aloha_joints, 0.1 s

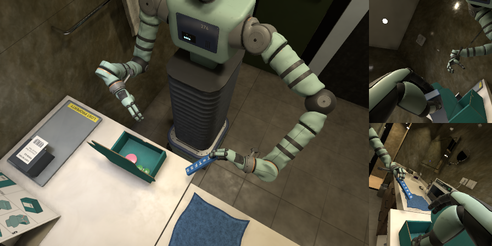R joints 25 10 -1 114 91 -101 17, 435 -61 1024, 0 51 -86, 59 70 41, 60, tips 13 3 105, 18 76 106, 3 76 105. L joints 34 76 -62 85 -5 76 28, 429 276 982, 27 -80 -53, -16 51 -85, 10, tips 12 -27 104, 16 -49 105, 4 -49 105. Torso joints 302. Base. Camera 726 348 1757, -41 -27 -87, -52 86 -2
[0.599, 1.321, -1.086, 1.482, -0.080, 1.318, 0.482, 0.12, 0.012, -0.027, 0.104, 0.016, -0.049, 0.105, 0.004, -0.049, 0.105, 0.440, 0.172, -0.025, 1.993, 1.593, -1.771, 0.290, 0.74, 0.013, 0.003, 0.105, 0.018, 0.076, 0.106, 0.003, 0.076, 0.105, 0.302, 0.000, 0.000, 0.000]

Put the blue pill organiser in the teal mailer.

[0.607, 1.310, -1.090, 1.465, -0.085, 1.323, 0.488, 0.00, 0.014, -0.048, 0.096, 0.017, -0.033, 0.098, 0.004, -0.044, 0.102, 0.448, 0.170, -0.023, 1.977, 1.592, -1.769, 0.283, 0.75, 0.013, 0.003, 0.105, 0.018, 0.076, 0.105, 0.003, 0.076, 0.105, 0.302, 0.035, 0.003, 0.008]
